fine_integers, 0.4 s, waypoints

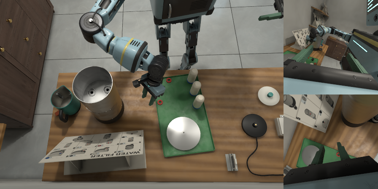R 523 -299 199, 27 -29 -92, -88 -47 -11, 41. L 324 181 470, -7 -99 -9, -99 6 12, 110. Base. Camera 869 -331 1148, -37 1 -93, 18 98 -6
52254,-29943,19929,25361,-15532,5946,4121,32392,18135,46999,12851,-12166,10249,11000,0,0,0

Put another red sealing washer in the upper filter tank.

49182,-22441,6415,20464,-20548,3792,4121,32372,18130,47015,12845,-12165,10253,11000,-4,4,0
